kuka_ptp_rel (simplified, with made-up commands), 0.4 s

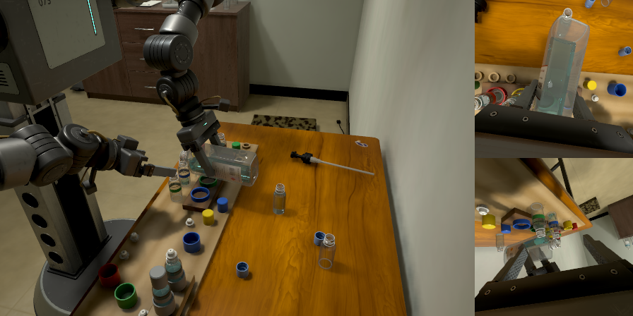R joints 62 60 -99 137 -13 -24 65, 387 -129 123, 33 75 -57, -91 41 0, 110. L joints 99 -13 -119 93 -63 -17 11, 516 -62 100, 41 -4 -91, -10 -100 0, 59. Torso joints 705. Base. Camera 794 -728 590, -26 79 -55, 95 31 -2

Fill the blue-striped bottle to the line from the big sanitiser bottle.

L: GRIP(53.0)
